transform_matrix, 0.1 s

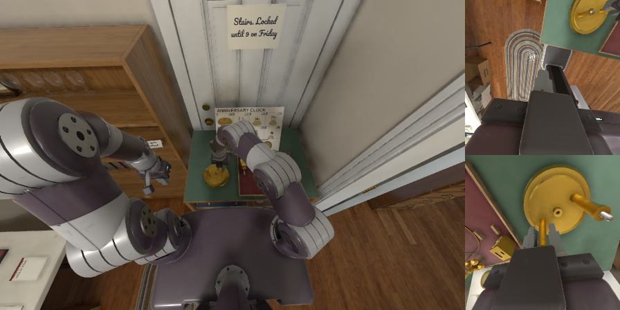R 454 35 83, 0 0 -100, 14 99 0, 27. L 274 244 324, 1 0 -100, 1 -100 0, 0. Base. Camera 17 -25 901, 54 -1 -84, -3 -100 -1
right matrix: -0.990 0.142 0.001 0.454 0.142 0.990 -0.002 0.035 -0.001 -0.002 -1.000 0.083; gripper: 0.027
left matrix: 1.000 0.009 0.012 0.274 0.009 -1.000 0.000 0.244 0.012 0.000 -1.000 0.324; gripper: 0.000
base: 0.000 0.000 0.000

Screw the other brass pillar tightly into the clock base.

right matrix: -0.992 0.127 0.000 0.454 0.127 0.992 -0.003 0.035 -0.001 -0.003 -1.000 0.083
left matrix: 1.000 0.009 0.012 0.274 0.009 -1.000 0.001 0.244 0.012 0.000 -1.000 0.324
